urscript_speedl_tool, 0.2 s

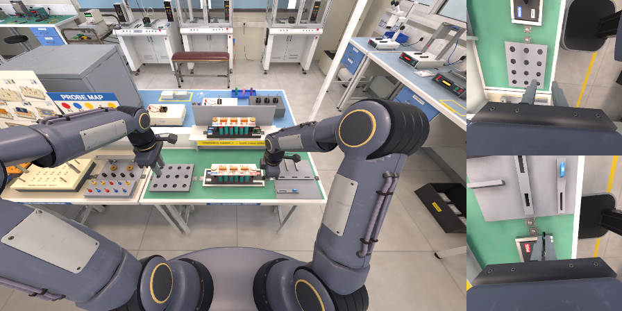R 153 636 408, 0 100 0, -1 0 -100, 4. L -272 510 368, 0 100 0, 0 0 -100, 30. Base. Head 0 50. Camera 696, 0 77 64, 100 0 0

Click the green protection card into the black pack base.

speedl(in_tool([-0.057, 0.006, -0.001, 0.00, 0.00, 0.00]), a=5) # right
rq_move(255) # right
speedl(in_tool([0.000, 0.000, 0.000, 0.00, 0.00, 0.00]), a=5) # left
rq_move(186) # left
set_base([0.000, 0.000, 0.00])
set_head([0.00, 0.00])
